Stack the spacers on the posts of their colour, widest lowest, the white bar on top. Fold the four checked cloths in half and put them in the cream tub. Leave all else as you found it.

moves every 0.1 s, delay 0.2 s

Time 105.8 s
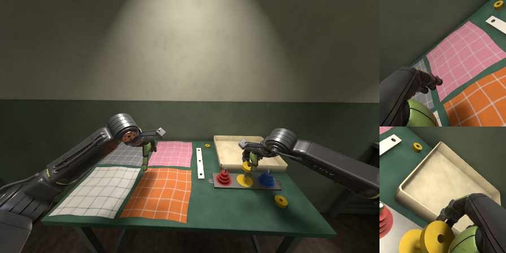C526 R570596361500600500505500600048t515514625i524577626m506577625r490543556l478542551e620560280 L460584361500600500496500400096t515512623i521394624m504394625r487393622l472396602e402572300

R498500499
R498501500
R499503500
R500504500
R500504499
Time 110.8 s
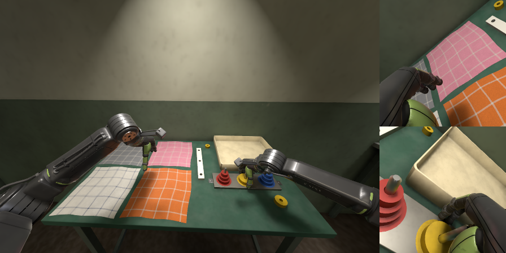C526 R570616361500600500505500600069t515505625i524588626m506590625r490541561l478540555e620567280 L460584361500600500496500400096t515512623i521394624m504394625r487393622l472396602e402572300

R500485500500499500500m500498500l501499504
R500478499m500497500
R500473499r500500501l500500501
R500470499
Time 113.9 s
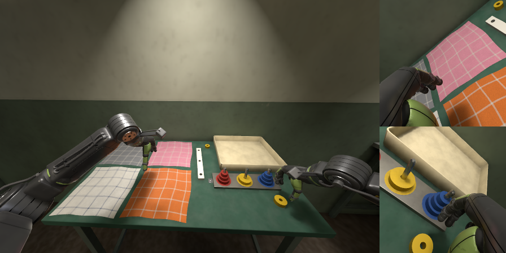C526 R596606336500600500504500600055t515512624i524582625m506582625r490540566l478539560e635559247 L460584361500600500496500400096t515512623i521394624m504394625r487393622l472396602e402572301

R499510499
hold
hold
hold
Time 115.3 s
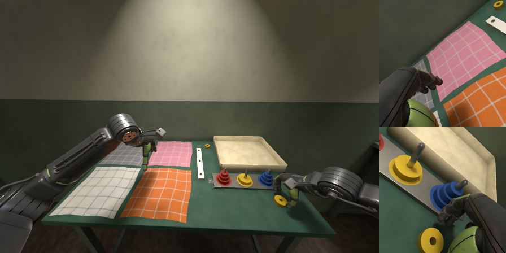C526 R596613336501600500504500600055t515512624i524582625m506582625r490540566l478539560e635560246 L460584361500600500496500400096t515512623i521394624m504394625r487393622l472396602e402572301

R499505499500500500500
R499504499
R499504499
R500504499
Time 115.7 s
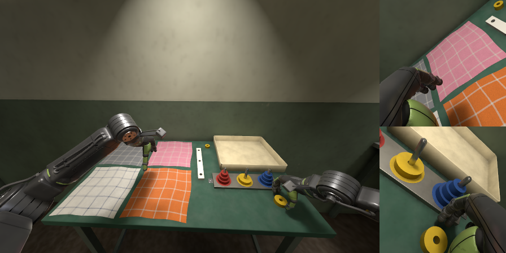C526 R596616336500600500504500600055t515512624i524582625m506582625r490540566l478539560e635561246 L460584361500600500496500400096t515512623i521394624m504394625r487393622l472396602e402572301

R500504499
R499504499
R499505499
R499504499
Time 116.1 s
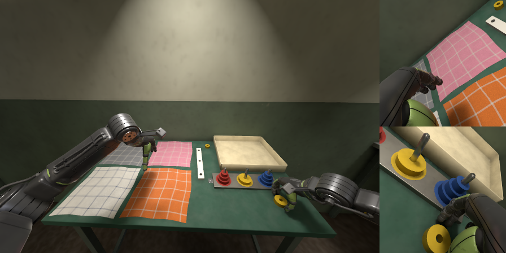C526 R596618336500600500504500600055t515512624i524582625m506582625r490540566l478539560e635561246 L460584361500600500496500400096t515512623i521394624m504394625r487393622l472396602e402572301

R499502499
R499499499
hold
hold
hold
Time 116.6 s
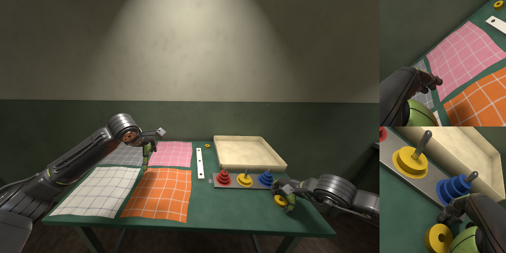C526 R596619336500600500504500600055t515512624i524582625m506581625r490540566l478539560e635562247 L460584361500600500496500400096t515512623i521394624m504394625r487393622l472396602e402572301

R500499499m500501501
hold
Rt500505500i500495500m500495500
hold
Rt500505500i500495500m500495500
Rt500504500i500495500m500495500
Rt500504500i500495500m500495500
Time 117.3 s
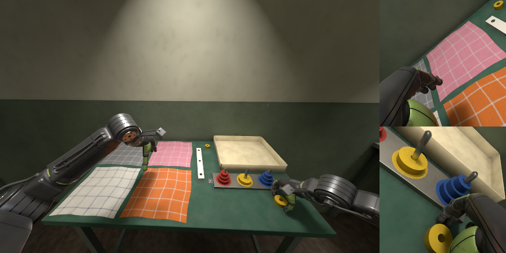C526 R596619336500600500504500600048t515515625i524578625m506578625r490540566l478539560e635562247 L460584361500600500496500400096t515512623i521394624m504394625r487393622l472396602e402572301

Rt500504500i500495500m500495500
Rt500505500i500495500m500495500
Ri500495500m500495500
R499499499t500501500i500501500m500495500
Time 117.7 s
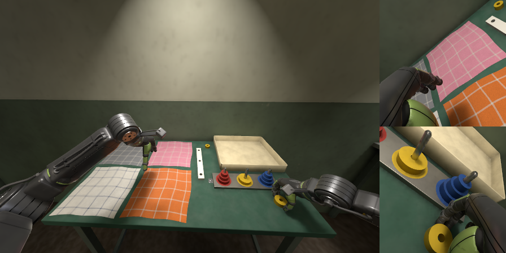C526 R596619336500600500504500600040t515517625i524572625m506572625r490540566l478539560e635562247 L460584361500600500496500400096t515512623i521394624m504394625r487393622l472396602e402572301

R499499499t500508499i500497499m500497499r500500499l501500499
Rt501516497i499493499m500494498r500500497l501500497
Rt502523495i499490498m500491497
Rm500491497r500500497l501500497
Rt502522495i499488497m500489496r500500497l501500497
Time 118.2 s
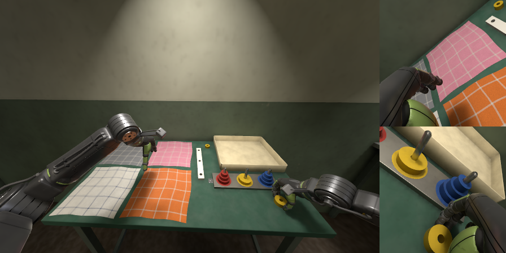C526 R596619336500600500504500600037t515519625i524571626m506571626r490540564l479539558e635562247 L460584361500600500496500400096t515512623i521394624m504394625r487393622l472396602e402572301

hold
Rr500500497l500500498
Rr500500497l500500498
R499495499
R499489499r500501498l500501498
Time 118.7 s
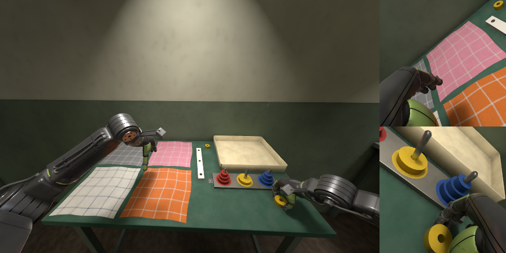C526 R596619336500600500504500600036t515519624i524570625m507571625r490540560l479539554e635562247 L460584361500600500496500400096t515512623i521394624m504394625r487393622l472396602e402572301

R500482500
R500476500
R498471500r500501499l500501499
R496468502
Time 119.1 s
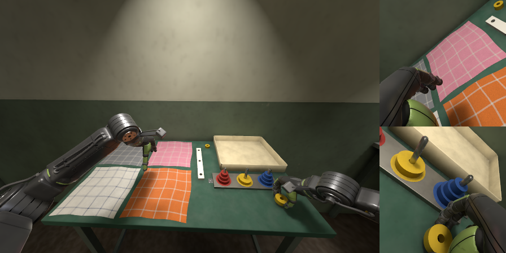C526 R596614336500600500504500600036t515519625i524570625m507571625r490540558l479540552e635560246 L460584361500600500496500400096t515512623i521394624m504394625r487393622l472396602e402572300

R491468507
R485471513r499501499l500501499
R479475518
R475479522
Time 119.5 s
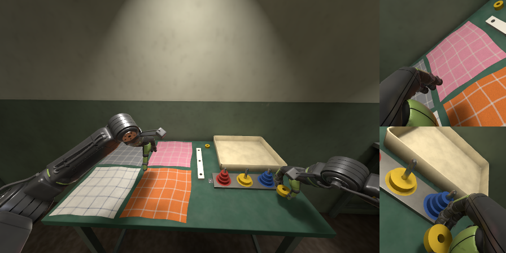C526 R594601338500600500504500600036t515519625i524570625m507571625r490541557l478541551e634559252 L460584361500600500496500400096t515512623i521394624m504394625r487393622l472396602e402572301

R473483524
R473487524
R473491524
R474495523
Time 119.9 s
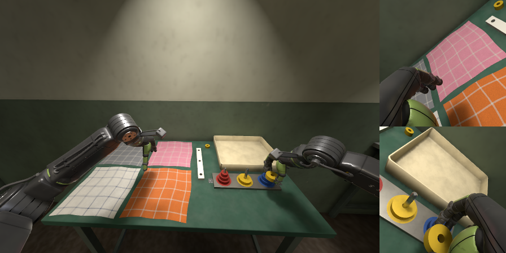C526 R583593348500600500504500600036t515519625i524570625m507571625r490542556l478542551e629560267 L460584361500600500496500400096t515512623i521394624m504394625r487393622l472396602e402572300

R476499521
R479502518
R484506513
R491510507e493501509
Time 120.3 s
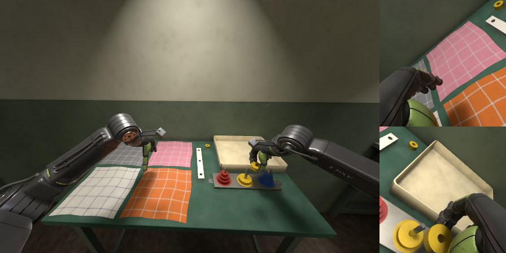C526 R573592358500600500504500600036t515519625i524570625m507571625r490542556l478542551e621561279 L460584361500600500496500400096t515512623i521394624m504394625r487393622l472396602e402572300

R497510502
R500505499
hold
hold
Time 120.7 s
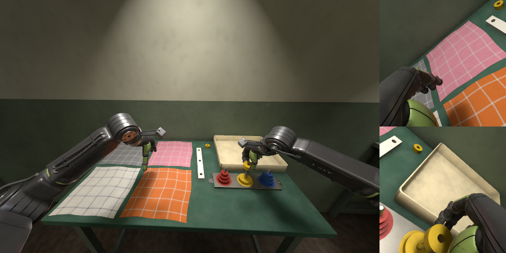C526 R570596361500600500504500600036t515519625i524570625m507571625r490542556l478542551e620561281 L460583361500600500496500400096t515512623i521394624m504394625r487393622l472396602e402571300

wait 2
R500501499
R500502499
R500504499
R499504499500500499500
